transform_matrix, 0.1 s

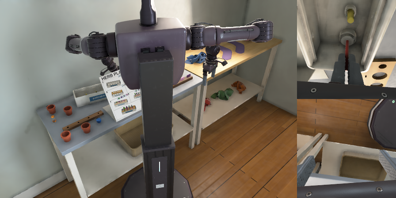R 277 -401 197, 0 0 -100, -70 72 0, 110. L 566 159 82, 10 -37 -92, 96 27 0, 5. Base. Camera -922 118 985, 80 -8 -59, -13 -99 -4
right matrix: -0.717 -0.697 -0.003 0.277 -0.697 0.717 0.000 -0.401 0.002 0.002 -1.000 0.197; gripper: 0.110
left matrix: -0.247 0.963 0.104 0.566 0.890 0.268 -0.369 0.159 -0.383 0.002 -0.924 0.082; gripper: 0.005
base: 0.000 0.000 0.000

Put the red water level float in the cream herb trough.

right matrix: -0.717 -0.697 -0.003 0.277 -0.697 0.717 0.001 -0.401 0.002 0.002 -1.000 0.197
left matrix: -0.247 0.964 0.104 0.567 0.890 0.268 -0.369 0.159 -0.383 0.002 -0.924 0.081; gripper: 0.022
